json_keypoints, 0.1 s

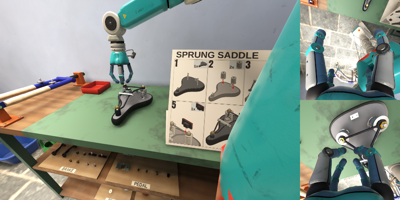R 540 -329 130, 0 0 -100, -78 63 0, 27, tips 0 -20 123, 20 0 123, 0 20 123, -21 0 123. L 420 -9 525, 0 0 -100, 0 -100 0, 126, tips 0 73 123, 73 0 123, 0 -73 123, -73 0 123. Base. Head -49 29. Camera 136 -68 277, 58 -66 -48, -75 -66 0
{"right": {"points": [539.3, -329.4, 249.7, 557.8, -343.7, 129.7, 521.3, -314.3, 129.7], "thumb": [0.0, -20.4, 123.2], "index": [20.4, 0.0, 122.9], "middle": [0.0, 19.8, 122.6], "ring": [-20.9, 0.0, 123.0]}, "left": {"points": [419.9, -8.7, 645.1, 419.6, -81.8, 525.1, 419.6, 64.3, 525.0], "thumb": [0.0, 72.7, 123.1], "index": [72.8, 0.0, 123.1], "middle": [0.0, -72.8, 123.1], "ring": [-72.8, 0.0, 123.1]}, "base": [0.0, 0.0, 0.000], "head": [-0.850, 0.498]}

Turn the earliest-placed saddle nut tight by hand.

{"right": {"points": [528.3, -318.6, 249.2, 551.4, -322.8, 129.2, 505.2, -313.5, 129.2], "thumb": [0.0, -21.1, 122.4], "index": [20.5, 0.0, 122.8], "middle": [0.0, 19.9, 122.6], "ring": [-21.0, 0.0, 123.0]}, "left": {"points": [419.7, -8.8, 645.1, 419.6, -81.9, 525.1, 419.6, 64.2, 525.0]}, "base": [0.1, 0.0, 0.000]}
